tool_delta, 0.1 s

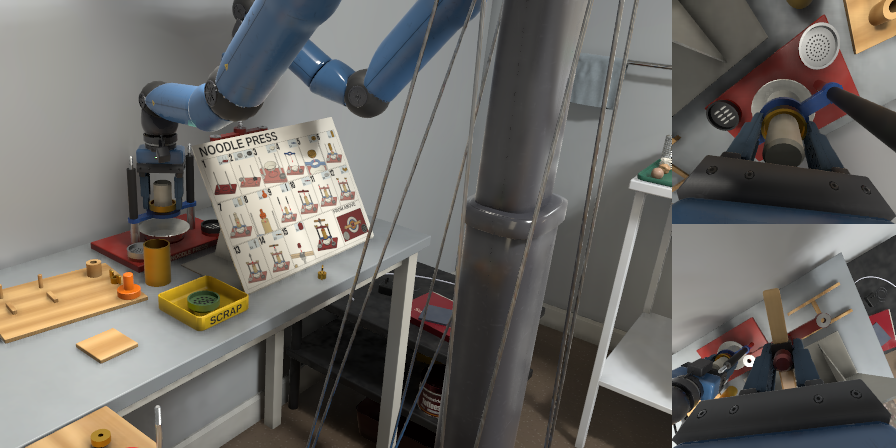R -202 313 1495, -11 98 18, 85 0 53, 27. L -346 496 1330, 0 100 0, -99 0 -12, 58. Base. Camera 595, 2 37 93, 100 -6 0

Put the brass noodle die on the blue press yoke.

R499500498500500500473 L500499503500500500490 B500500500
